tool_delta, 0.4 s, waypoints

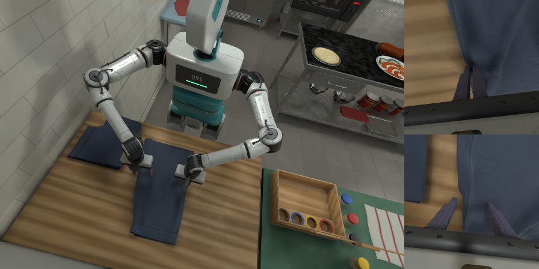R -161 947 367, 5 100 -1, 99 -5 -14, 72. L 55 949 318, -8 100 1, -97 -8 21, 7. Base. Camera 1805, 12 83 55, 99 -15 0

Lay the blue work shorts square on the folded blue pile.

R498500507 L500500504500500500501
